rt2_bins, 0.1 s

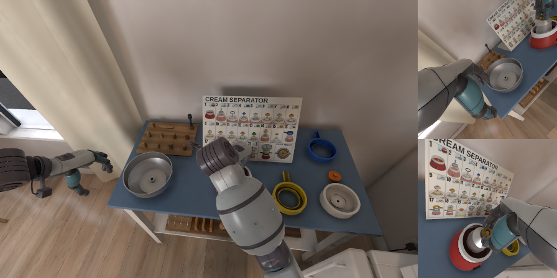R 547 -321 165, 3 -2 -100, 65 -76 3, 23, tips 21 36 153, 34 79 154, 9 80 154. L 521 170 220, 0 0 -100, -87 50 0, 76, tips 21 -9 153, 34 -106 154, 9 -106 154. Base. Camera 147 -222 810, 65 -1 -76, -8 -99 -6

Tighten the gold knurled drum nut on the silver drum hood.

0 128 128 127 128 128 128 238 128 129 128 128 128 128 128 128 128 128 128 128 128 128 128 90 128 128 128 128 128 128 128 128 128 128 128 128
